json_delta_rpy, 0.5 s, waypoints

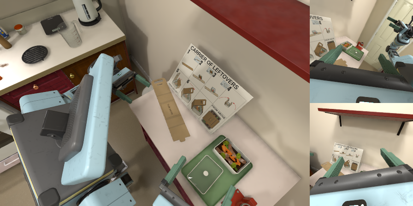R 359 -364 460, 98 21 -7, 22 -92 32, 110. L 427 7 320, 23 -97 -11, -94 -25 23, 110. Base. Camera 263 -325 868, 29 39 -87, 77 -64 -4

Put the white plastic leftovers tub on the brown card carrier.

{"right": {"position": {"x": -2.6, "y": 0.4, "z": 1.0}, "rotation": {"roll": 0.0, "pitch": -0.1, "yaw": 0.0}}, "left": {"position": {"x": -2.3, "y": 0.4, "z": 1.0}, "rotation": {"roll": 0.0, "pitch": -0.1, "yaw": 0.0}}, "base": {"forward": 36.2, "left": -12.2, "turn_left": -1.3}}
